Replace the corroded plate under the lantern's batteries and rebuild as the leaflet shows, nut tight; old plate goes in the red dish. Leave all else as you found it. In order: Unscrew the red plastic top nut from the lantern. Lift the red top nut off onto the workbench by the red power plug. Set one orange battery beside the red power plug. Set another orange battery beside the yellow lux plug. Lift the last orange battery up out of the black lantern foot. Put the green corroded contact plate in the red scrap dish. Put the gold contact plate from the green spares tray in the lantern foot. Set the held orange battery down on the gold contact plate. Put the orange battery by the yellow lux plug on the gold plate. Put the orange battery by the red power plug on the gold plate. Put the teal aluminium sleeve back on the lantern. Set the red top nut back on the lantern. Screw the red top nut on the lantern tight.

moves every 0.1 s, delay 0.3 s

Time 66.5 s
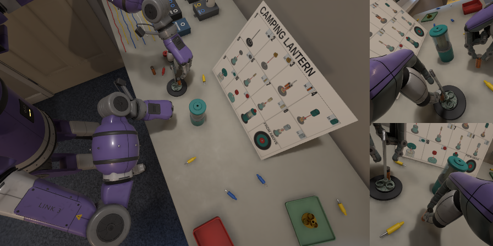C571 R471651311500598520600499504002t516534624i516558625m507545563r490543555e445615225 L483644346487598483422500563011t515471624i515434625m506456574r490460566e408576401

R500500500500500501500 L500506500
R501501499500500502500 L499512499
R501503499500500502500 L498515498e502504498
R500505500 L498514498t500497500i501503500
R500506500 L499508499t500495500i501505500
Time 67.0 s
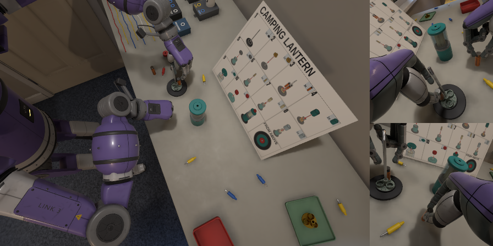C571 R471651311499598521600500504002t516534624i516558625m507545563r490543555e445615225 L483646346487598484422500563011t515471624i515434625m506456574r490460566e408577400

R500505500t501509497i501492497 L500504499
R500503500t500503499i500497499 Lt499496500i500505500
Rt500499500i500501500 L500500500t499496500i500505500
Rt500499500i500501500 Lt499498500i500505500
R499501500t500498500i500502500 Lt501496499i501504499
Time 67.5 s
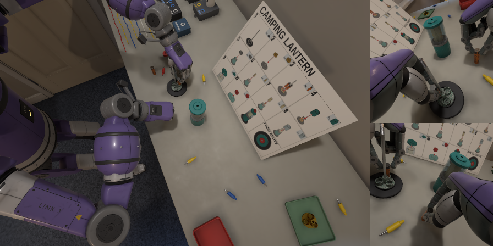C571 R471654311498598520600501504002t516534624i516558625m507545563r490543555e444616224 L483651346487598484422500563005t515467624i516439625m506456574r490460566e409579400

Rt500498500i500502500 Lt502491497i502508497m500500497r500500498
R500500500t500497500i500503500 Lt502486495i502512495r500500497
Ri500503500m500500502r500499502 Lm500500497
R500498500i499503500r500499505 Lt501486496i501513496m500500497r500500497
R500491498t500499500m500499507r500498507 L500497500t501487496m500500497r500500497
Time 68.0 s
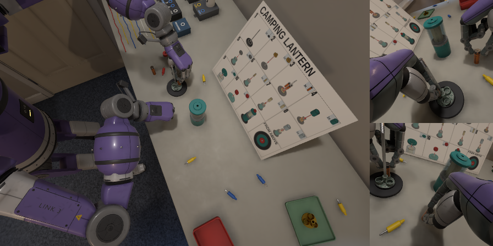C571 R471654311498598520600501504007t515531624i516561625m507545563r490543555e444616224 L483651346487598484422500563002t515466624i516441626m506456573r490460565e409579400

R501484498500499500500m500499504r500498507 L500494500m500500497
R504484504503497500500m500499508r500499505 L500489500i502513495m500500497r500500497
R506489514506495501500r500499503 L499487501
R509497524508492501500r500500502 L497487505m500500497r500499497
R511504532511489501500m500500502 L494489512
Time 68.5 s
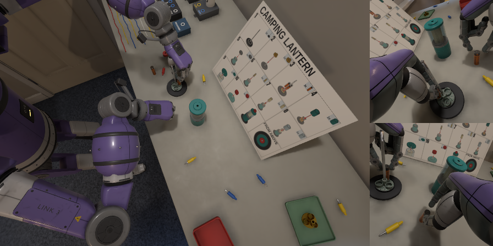C571 R471650311498598521600501505010t515529624i515565625m507543568r490540563e445614224 L483649346487598484422500563002t515465624i516441626m506456569r490460560e408579400

R512507535512488502500e503502508 L487495523m500500497
R512508536512488502500 L481500534t502487496m500500497r500499499
R512507535512489502500m499501501 L478504539500500500500e472501521
R512506533512490503500 L478504539e473501519
R510505527510491502500 L482503533m500499499r499499499e476502515
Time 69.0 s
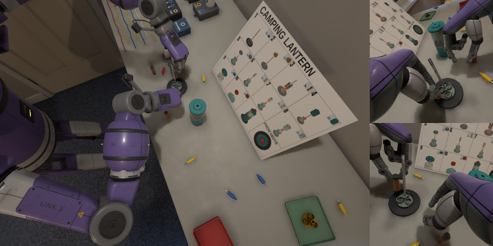C571 R476650326490593536597501523010t515529624i515565625m507543573r490540566e446615227 L479644353487598484422500563002t515465624i516441625m506456565r490459557e404576404

R508505520507493501500 L486503524e482502510
R505502510504497500500 L493501512
hold
hold
hold
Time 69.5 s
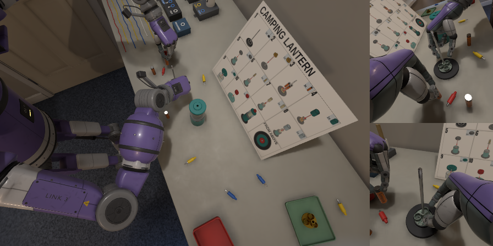C571 R481652341480585548592500538010t515529624i515565625m506544574r490540566e448616234 L469645370487598484422500563002t515465624i516441625m507455562r489457556e391577413

R499505503500499501500
R497510506500498501500
R497512507
R497510506t500501500i500498500
R498506504t500503500i500496500
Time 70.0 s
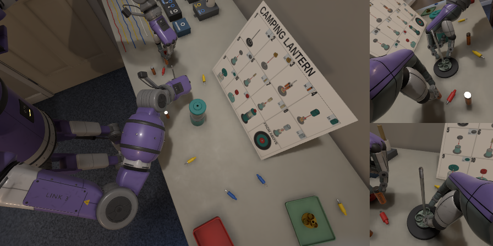C571 R481654342479585549592500539010t515529624i515565625m506544574r490540566e448617235 L469646370487598484422500563002t515465624i516441625m507455562r489457556e391577414

R499503502i500496500
Rt500503500i501495500
R500501500t500503500i501495500
Ri501495500
Rt500503500i500495500
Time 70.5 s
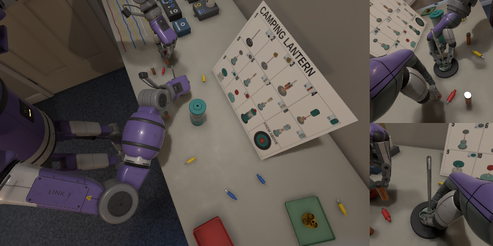C571 R480657344479585549592500540006t515532624i515561625m506544574r490540566e447619237 L469646370487598484422500563002t515465624i516441625m507455562r489457556e391577414

Rt500499500i500499499
Rt500504499i500495498m500500499r500500499
Rt501508497i502491496m500500497r500500497
R500499500t501511497i502489496
R500496500m500500497r500500497
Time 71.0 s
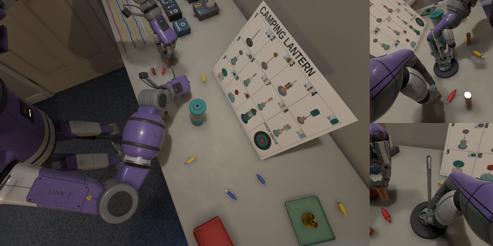C571 R480657344479585549592500540003t515533624i516558626m506544574r490540566e447619237 L469646370487598484422500563002t515465624i516441625m507455562r489457556e391577414

R500492500m500500497r500500497
R500485500i501489496m500500497
R500477500m500500497r500500497
R500467499
R500459499t501510497m500500497r500501497
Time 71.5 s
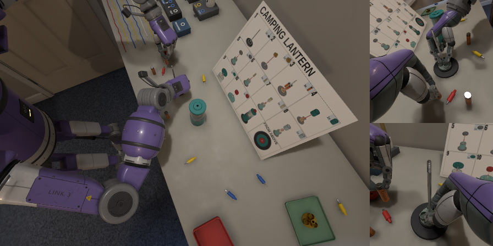C571 R480655344479585549592500540000t515535624i517556625m506544570r490540561e448618237 L469646370487598484422500563002t515465624i516441625m507455562r489457556e391577414

R500454500e514480501
R500452500e515478502
R500456500m500500497r500501498e513480503
R500460500
R500469500t501511496r500501499
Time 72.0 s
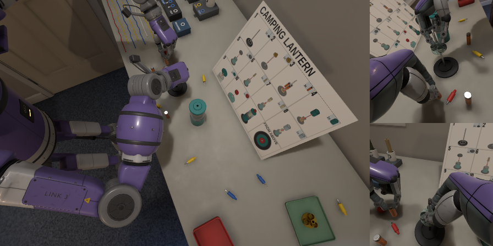C571 R480635344479585549592500540000t515535624i516556625m506544566r490541558e452612237 L469646370487598484422500563002t515465624i516441625m507455562r489457556e391577414

R500476498m500501498r500501499
R502488489500502500500
R505495477500505500500
R509502463500508500500
R510505453500510500500
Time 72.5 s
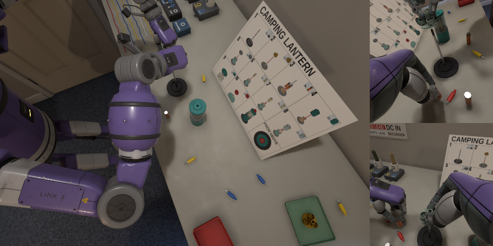C571 R480618343479585549592500540001t515535624i516556625m506545563r490543556e457604239 L469646370487598484422500563002t515465624i516441625m507455562r489457556e391577414

R511506447500511500500e482492452
R511507447500511500500e480488453
R511507448500511500500e477485455
R511507447500511500500
R511507448499511501500
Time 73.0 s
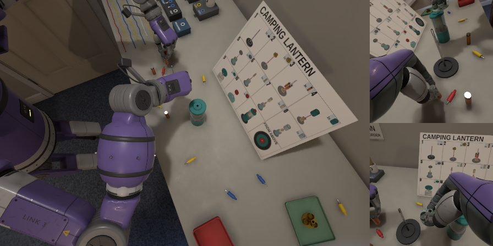C571 R485620321488585552597500524001t515535623i516556625m506546563r490543555e452601221 L469646370487598484422500563002t515465624i516441625m507455562r489457556e391577414

R511508447499511501500
R511508448500511500500
R511508448500511500500
R511509447500512500500
R511510447500512500500
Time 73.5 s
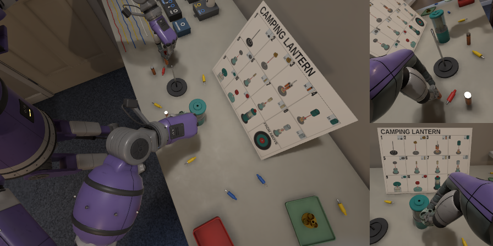C571 R491623293498585553600500503001t515535623i516556625m506546563r490543555e438591199 L469646370487598484422500563002t515465624i516441625m507455562r489457556e391577414

R511511448499511500500
R511512449499511500500
R511513448500512500500
R511514448500512500500
R511515449500511500500
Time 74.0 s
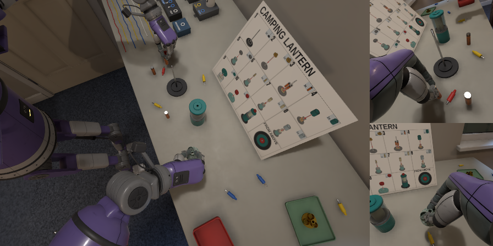C571 R497629265509585552598500483001t515535623i516556625m506546563r490543555e425573186 L469646370487598484422500563002t515465624i516441625m507455562r489457556e391577414

R511516448499512500500
R511516448499512500500
R511515450500511500500
R511515450500511500500
R511515449499512500500
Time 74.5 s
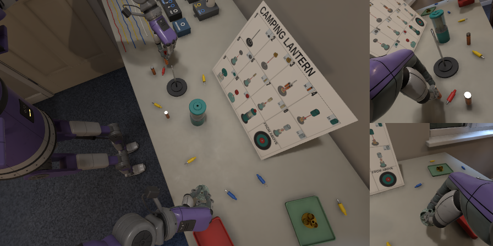C571 R503637238520585549593500462001t515535623i516556625m506546563r490543555e418561184 L469646370487598484422500563002t515465624i516441625m507455562r489457556e391577414

R510515450499512500500
R510516452500511500500
R507517466500508500500
R505517479499505500500
R503510491
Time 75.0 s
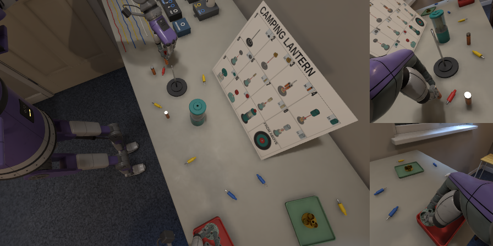C571 R509645211529585544583500444001t515535623i516556625m506546563r490543555e417561183 L469646370487598484422500563002t515465624i516441625m507455562r489457556e391577414

hold
hold
R499500500
hold
R500500500
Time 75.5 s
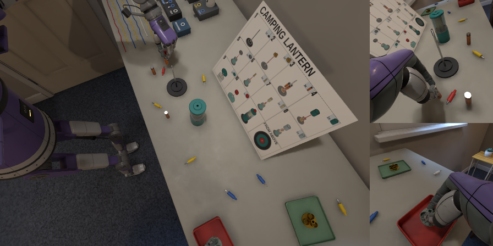C571 R511650203532585542579500439001t515535623i516556625m506546563r490543555e418565184 L469646370487598484422500563002t515465624i516441625m507455562r489457556e391577414

L498498500
R502500500501500501500 L492490497
R503501500 L485479494
R502507500500500501500 L478467491
R500514500 L473461489
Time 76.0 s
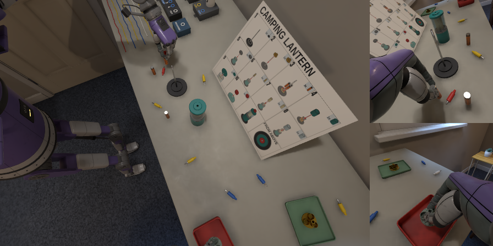C571 R511650203532585542579500439001t515535623i516556625m506546563r490543555e418565184 L469645370487598484422500563002t515465624i516441625m507455562r489457556e390576414

R500518500 L475465490e480479508
R500518500 L481473492
R500513501 L490485495
R500507500t501508498i501492498
R500503500t500503499i500497499
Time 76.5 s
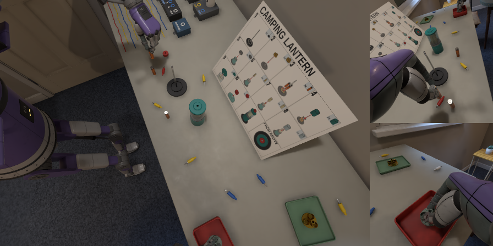C571 R512656202531585542579501439001t515535623i516556625m506546563r490543555e420569184 L457628365488598484422500563002t515465624i516441625m507455562r489457556e380567419

R500501500t500499500i500501500
R500501500t500499500 L500500500
Rt500498500i500502500
Rt500498500i499503500
Rt500496500i499504500
Rt500497500i499504500
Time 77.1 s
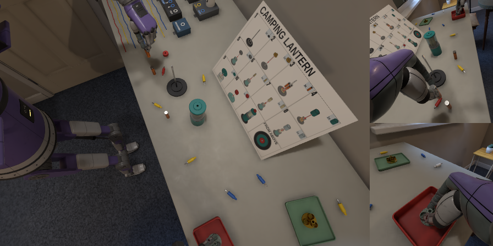C571 R512659203531585542579501439004t515533624i516557625m506546563r490543555e421571185 L455626364487598484422500563002t515465624i516441625m507455562r489457556e378565419

R500499499t500499500i499505500
R497491495t500501500
R496483494i499503500m500500502r500499502
R504483508t500500501i500502500m500497504r500499505
R515488527500502500500t500499500m500499504r500498508
R522492540500503500500m500499507r500498507
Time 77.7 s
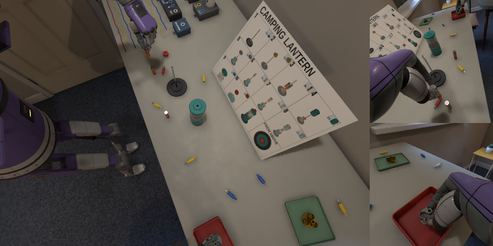C571 R512658202531585542579501439009t515530624i515563625m506546563r490543555e420570184 L455626364487598484422500563002t515465624i516441625m507455562r489457556e378565419

R526493546500503500500t500499500m500500505r500499505
R527494546500503500500m500500503r500499503
R527494548500504499500m500500502r500500502
R527494547500504499500m500500502e525530521
R528494547500503499500
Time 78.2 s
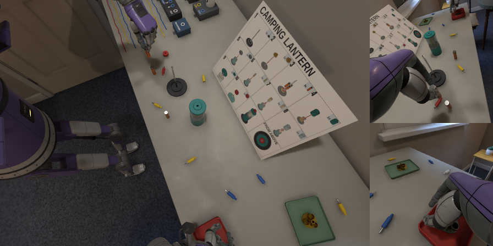C571 R519651215532585541577501436010t515530624i515565625m506543570r490540564e424575186 L455626364487598484422500563002t515465624i516441625m507455562r489457556e378565419

R528493547500503499500m500500502
R526494546500504500500m500500502
R527494546500504499500
R527494547500504499500
R527494546500503499500m500501501
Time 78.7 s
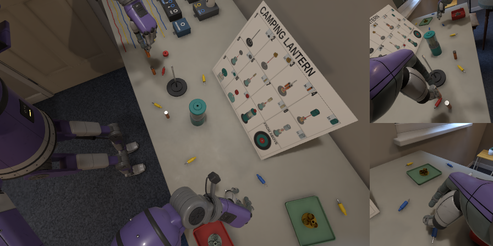C571 R534648241535585539573501432010t515529624i515565625m506543572r490540566e437591198 L455626364487598484422500563002t515465624i516441625m507455562r489457556e378565419

R526494544500503499500e526507546
R522495538500503499500
R516496529499503499500
R508499516
R503499505
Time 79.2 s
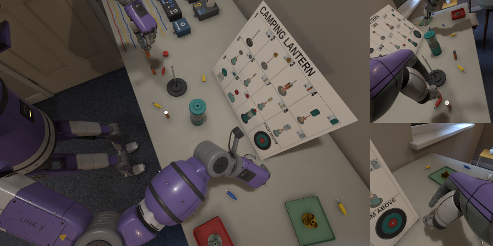C571 R549645265538585537569501427010t515529624i515565625m506544574r490540566e452600221 L455626364487598484422500563002t515465624i516441625m507455562r489457556e378565419

hold
hold
R500500500
hold
B500499500
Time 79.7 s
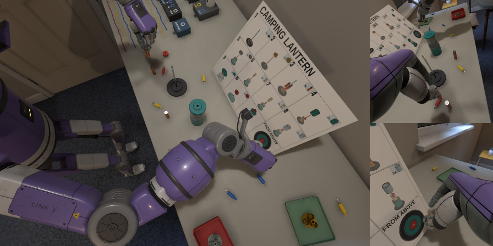C571 R553644273540585535567500425010t515529624i515565625m506544574r490540566e456601230 L455626364487598484422500563002t515465624i516441625m507455562r489457556e378565419

B500496500
B500491500
B500486500
B500482500
B500478500
B500474500
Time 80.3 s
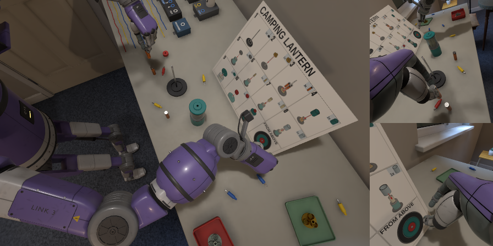C571 R554644271540585535567499425010t515529624i515565625m506544574r490540566e457601229 L456626362487598484422500563002t515465624i516441625m507455562r489457556e379565418

B500470501
B500468501
B500466500
B500464500
B500463501
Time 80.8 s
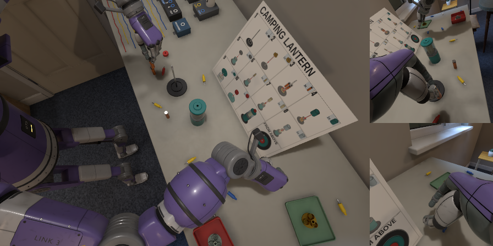C571 R559644259540585535567500426010t515529624i515565625m506544574r490540566e461601217 L461626350487598484422500563002t515465624i516441625m507455562r489457556e383565406

B500461501
B500461500
B500462500
B500463501
B500465501
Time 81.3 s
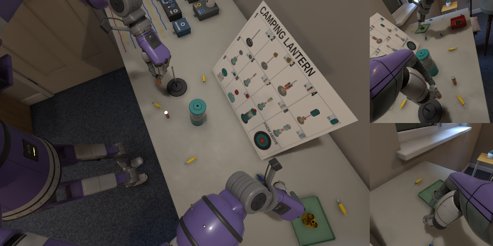C571 R566644241540585535567500426010t515529624i515565625m506544574r490540566e469601199 L468626332487598484422500563002t515465624i516441625m507455562r489457556e390565388

B500468500
B500470500
B500473500
B500476501
B500480500
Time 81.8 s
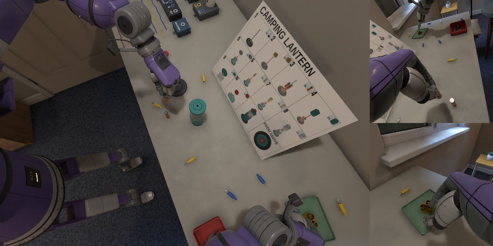C571 R574644223540585535567500426010t515529624i515565625m506544574r490540566e476601182 L475626314487598484422500563002t515465624i516441625m507455562r489457556e397565371

B500485500
B500490500
B500495501
hold
hold
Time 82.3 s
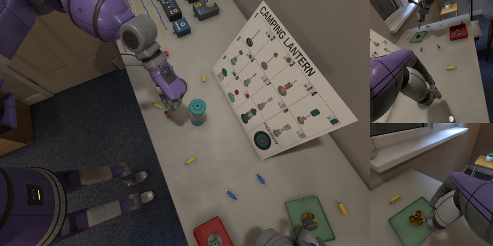C571 R578644213540585536567500426010t515529624i515565625m506544574r490540566e480601171 L479626304487598484422500563002t515465624i516441625m507455562r489457556e402565360

hold
hold
hold
R507510503
R513520507
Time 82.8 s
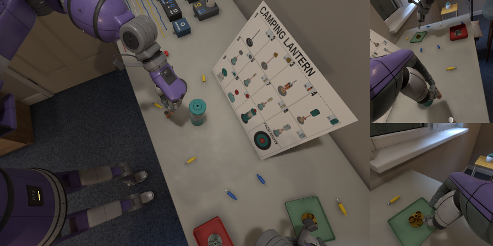C571 R578644213540585535567500426010t515529624i515565625m506544574r490540566e481601170 L479626304487598484422500562002t515465624i516441625m507455562r489457556e402565358

R516524509
R515521508
R510513505
hold
hold
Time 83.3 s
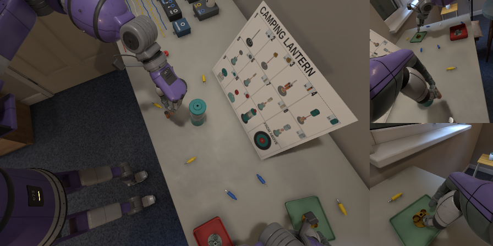C571 R583652216539585536567500426010t515529624i515565625m506544574r490540566e482603177 L479626304487598484422500562002t515465624i516441625m507455562r489457556e402565358

hold
R503506501
R505511503500499500500
R506512505
R505510505500500500500t500502500
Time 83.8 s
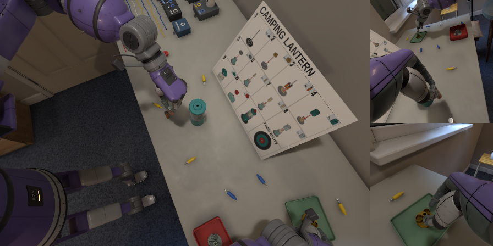C571 R585654217540585535567500426010t515529624i515565625m506544574r490540566e483603182 L479626304487598484422500563002t515465624i516441625m507455562r489457556e402565358

R503506503t500505500i500497500
hold
Rt500504500i500497501
R500501500t500504500i500497500
Rt500504500i500496500
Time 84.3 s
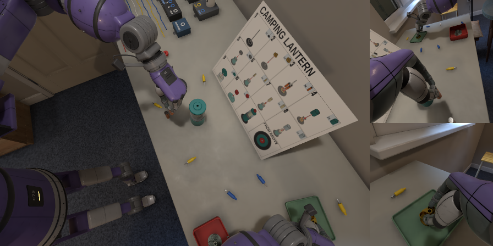C571 R587659218539585536568500426007t515532624i515564625m506544574r490540566e484604189 L479626304487598484422500562002t515465624i516441625m507455562r489457556e402565358

Rt500502500i500495500
Rt500499500
Rt501504499i501497499
Rt501510497i501493497m500500497r500500498
R500499501t501515495i502489495r500500497
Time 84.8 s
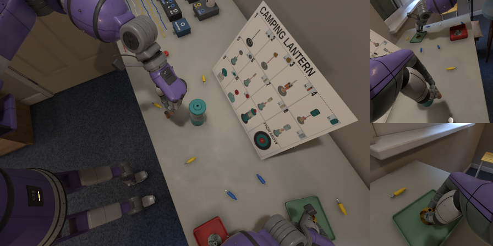C571 R587659218539585536568500426001t515535625i516560626m506544574r490540566e484604189 L479626304487598484422500563002t515465624i516441625m507455562r489457556e402565358

R500492501t501513495m500500497
R497485502500499500500t501513496i502489496m500500497r500500497
R486481511500493500500m500500497r500500497
R473481520500487500500m500500497e494500464
R464481527500483500500m500500497r500500497
R461481529500482501500
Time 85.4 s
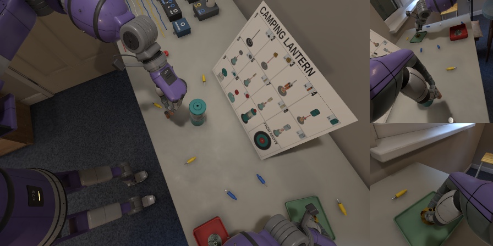C571 R587656219539585536568500427000t515537624i516559625m506544571r490540563e484603187 L479626304487598484422500562002t515465624i516441625m507455562r489457556e402565358

R459479531500481501500t502512496i502488496m500500497r500501497
R459478532501481501500
R460480531501481501500m500500497r500501498e497492483
R460480531500480501500
R460479531500480500500
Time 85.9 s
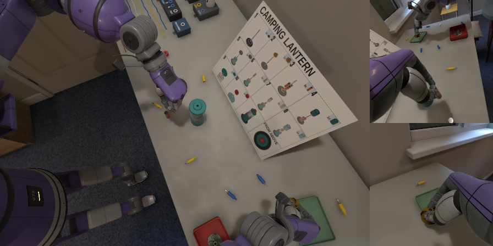C571 R569645233528585545586499449000t515538624i516559625m507544567r490541558e480603170 L479626304487598484422500563002t515465624i516441625m507455562r489457556e402565358

R459479532500480501500m500501498r500501499
R459478533501481501500
R460478532501481501500e504492500
R461479532500481500500e505491503
R460479532500481500500e506492506
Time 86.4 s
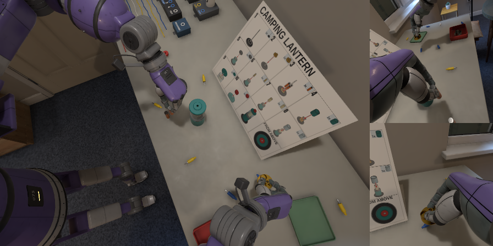C571 R547634250511585552598499481000t515538624i516559625m507545564r490542556e479600164 L479626304487598484422500562002t515465624i516441625m507455562r489457556e402565358

R460478532500481501500t502510497i501490497r500501500
R459479533500480501500t502508497i501492497
R461478533500481500500t502510497i501490497
R462479531500482500500t501509497i501491497
R467483526500484501500t501505499i500496499m500500501
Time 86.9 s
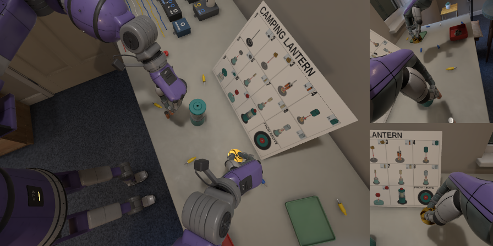C571 R525623267492585552599500515000t515538624i516559625m507545562r490543556e482596166 L479626304487598484422500563002t515465624i516441625m507455562r489457556e402565358

R474486521501487501500m500499502r500499501
R486492512501493500500r500499502
R496498504500498500500m500499502
R499500500i501495498m500500502
hold
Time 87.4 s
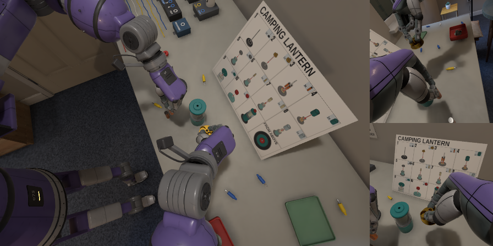C571 R506613282477585547590500544000t516537624i516559625m507545563r490543556e485594175 L479626304487598484422500563002t515465624i516441625m507455562r489457556e402565358

hold
B500503500
B500507500
R500500501 B500511500
B500515500
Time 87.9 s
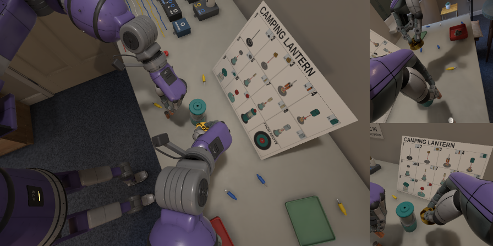C571 R504613282476585547589500546000t516537624i516559625m507544566r490542558e486594176 L479626304487598484422500563002t515465624i516441625m507455562r489457556e402565358

B500520500
B500524500
B500528500
B500531500
B500534500
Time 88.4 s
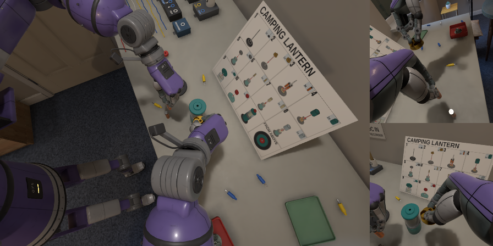C571 R502613288476585547589500546000t516537624i516559625m507544566r490542558e483594182 L477626310487598484422500562002t515465624i516441625m507455562r489457556e399565364

B500535500
B500537499
B500537499
B500538500
B500538500
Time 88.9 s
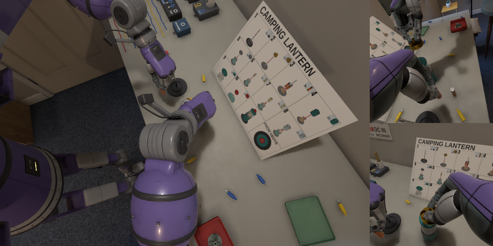C571 R496613304476585547589500545000t516537624i516559625m507544566r490542558e477594197 L471626325487598484422500563002t515465624i516441625m507455562r489457556e393565380

B500538500
B500537500
B500535500
B500533500
B500530500
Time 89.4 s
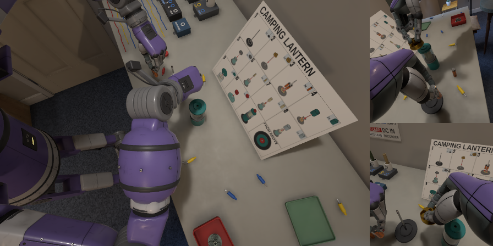C571 R488613322476585547589500545000t516537624i516559625m507544566r490542558e469594216 L463626344487598484422500563002t515465624i516441625m507455562r489457556e386565398

B500527500
B500523500
B500519500
B500514500
B500510500
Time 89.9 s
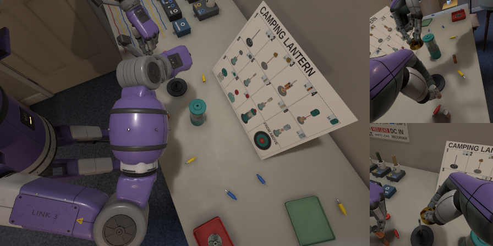C571 R482613338476585547589500545000t516537624i516559625m507544566r490542558e463594231 L457626360487598484422500563002t515465624i516441625m507455562r489457556e379565414

B500505500
Rt500505498r500499501
hold
hold
hold
